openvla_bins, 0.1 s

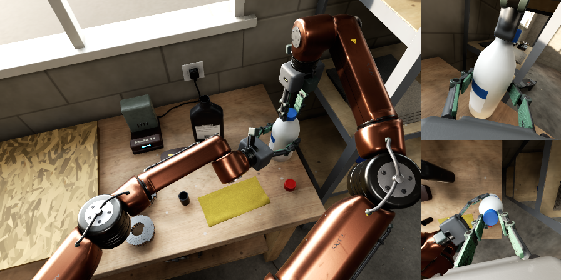R 243 -87 847, 6 57 82, 90 -39 21, 38. L 250 -19 944, 74 -38 55, 65 60 -46, 84. Camera 904, -7 -56 -82

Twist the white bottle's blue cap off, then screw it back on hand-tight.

128 128 128 130 149 158 51 128 128 128 128 128 128 133
